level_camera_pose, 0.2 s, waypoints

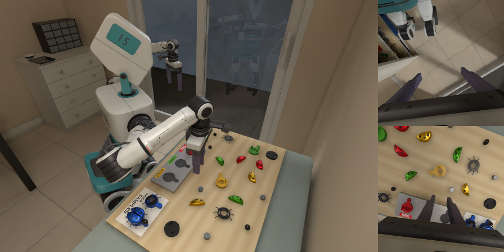R 32 577 548, 0 100 2, -36 2 -93, 38. L -101 584 1295, 0 100 0, -54 0 84, 128. Base. Camera 672, 0 58 81, 100 1 0
R508644387500600502464502407038 L475646574500600500446500584128 B500500500

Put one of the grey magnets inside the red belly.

R510647378500600500471500404038
